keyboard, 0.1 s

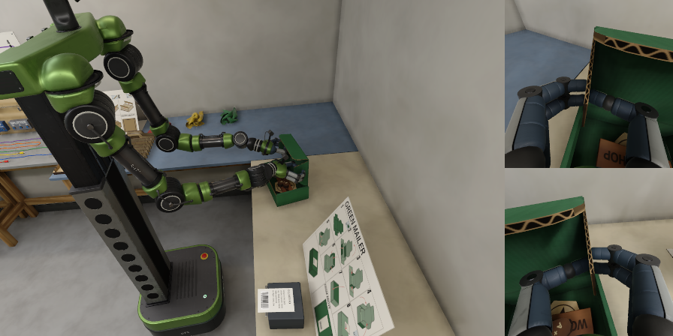R 147 834 956, 94 34 8, 8 0 -100, 0, tips 0 -5 124, 12 9 129, -12 10 129. L 93 836 1160, 85 34 39, 42 0 -91, 0, tips 0 5 124, 12 -9 129, -12 -10 129. Base. Camera 992, -6 63 77, 100 10 0

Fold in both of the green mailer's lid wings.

R> a2 f1 s1 l1 L> a3 f1 l1
